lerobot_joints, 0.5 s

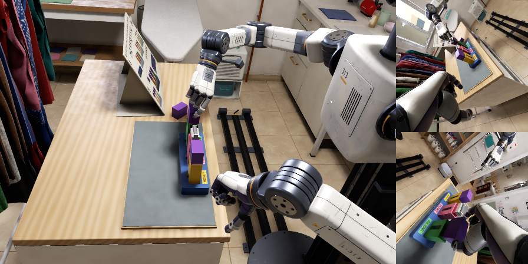R joints 66 57 -62 114 89 -61 -45, 522 -156 183, 37 0 -93, 1 100 1, 34, tips 15 13 124, 15 80 125, 6 45 63, -10 42 56, -22 42 51. L joints 51 74 -39 115 101 -67 -54, 494 288 227, 35 5 -93, -14 99 0, 36, tips 15 -12 124, 15 -82 125, 7 -43 74, -10 -40 66, -21 -39 60. Torso joints 739. Base. Camera 637 719 796, -12 -77 -62, -99 8 9
{"right_j1.pos": 65.8, "right_j2.pos": 56.6, "right_j3.pos": -61.7, "right_j4.pos": 113.7, "right_j5.pos": 89.1, "right_j6.pos": -60.6, "right_j7.pos": -45.1, "right_grip.pos": 36, "right_thumb_x.pos": 15.2, "right_thumb_y.pos": 12.8, "right_thumb_z.pos": 124.5, "right_index_x.pos": 15.3, "right_index_y.pos": 79.8, "right_index_z.pos": 125.4, "right_middle_x.pos": 6.1, "right_middle_y.pos": 44.6, "right_middle_z.pos": 62.5, "right_ring_x.pos": -10.4, "right_ring_y.pos": 41.9, "right_ring_z.pos": 56.3, "right_little_x.pos": -21.8, "right_little_y.pos": 41.6, "right_little_z.pos": 50.9, "left_j1.pos": 51.4, "left_j2.pos": 73.7, "left_j3.pos": -38.9, "left_j4.pos": 114.7, "left_j5.pos": 101.1, "left_j6.pos": -67.2, "left_j7.pos": -53.7, "left_grip.pos": 37, "left_thumb_x.pos": 14.8, "left_thumb_y.pos": -11.6, "left_thumb_z.pos": 124.0, "left_index_x.pos": 15.0, "left_index_y.pos": -81.8, "left_index_z.pos": 125.4, "left_middle_x.pos": 6.6, "left_middle_y.pos": -43.2, "left_middle_z.pos": 73.7, "left_ring_x.pos": -10.0, "left_ring_y.pos": -40.3, "left_ring_z.pos": 65.8, "left_little_x.pos": -21.4, "left_little_y.pos": -39.2, "left_little_z.pos": 59.9, "t1.pos": 739.0, "forward.pos": 0.0, "left.pos": 0.0, "turn_left.pos": 0.0}

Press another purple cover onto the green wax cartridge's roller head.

{"right_j1.pos": 64.2, "right_j2.pos": 56.6, "right_j3.pos": -62.2, "right_j4.pos": 113.6, "right_j5.pos": 88.0, "right_j6.pos": -59.2, "right_j7.pos": -45.7, "right_grip.pos": 20, "right_thumb_x.pos": 17.1, "right_thumb_y.pos": 35.5, "right_thumb_z.pos": 120.4, "right_index_x.pos": 17.2, "right_index_y.pos": 57.9, "right_index_z.pos": 121.5, "right_middle_x.pos": 6.1, "right_middle_y.pos": 44.6, "right_middle_z.pos": 62.5, "right_ring_x.pos": -10.6, "right_ring_y.pos": 42.1, "right_ring_z.pos": 56.1, "right_little_x.pos": -21.1, "right_little_y.pos": 40.8, "right_little_z.pos": 51.4, "left_j1.pos": 51.4, "left_j2.pos": 73.7, "left_j3.pos": -38.9, "left_j4.pos": 114.8, "left_j5.pos": 101.1, "left_j6.pos": -67.2, "left_j7.pos": -53.7, "left_grip.pos": 37, "left_thumb_x.pos": 14.9, "left_thumb_y.pos": -11.8, "left_thumb_z.pos": 124.0, "left_index_x.pos": 15.0, "left_index_y.pos": -81.9, "left_index_z.pos": 125.4, "left_middle_x.pos": 6.6, "left_middle_y.pos": -43.5, "left_middle_z.pos": 73.4, "left_ring_x.pos": -10.0, "left_ring_y.pos": -40.4, "left_ring_z.pos": 65.4, "left_little_x.pos": -21.0, "left_little_y.pos": -39.4, "left_little_z.pos": 59.1, "t1.pos": 739.0, "forward.pos": 0.0, "left.pos": 0.1, "turn_left.pos": 0.0}
